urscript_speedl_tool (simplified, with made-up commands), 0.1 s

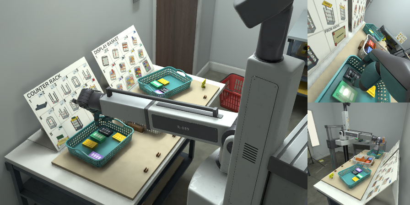R -229 1065 1390, -1 100 -2, 54 2 84, 19, tips 15 21 122, 15 74 123, 6 36 87, -8 32 78, -18 33 70. Base. Camera 1139, 1 56 83, 100 -1 0

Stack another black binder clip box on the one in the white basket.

speedl(in_tool([-0.001, 0.004, 0.116, 0.00, 0.00, 0.00]), a=5)
rq_move(203)
set_thumb([0.000, 0.000, 0.000])
set_index([0.000, 0.000, 0.000])
set_middle([0.000, 0.000, 0.000])
set_ring([0.000, 0.000, 0.000])
set_little([0.000, 0.000, 0.000])
set_base([0.000, 0.000, 0.00])
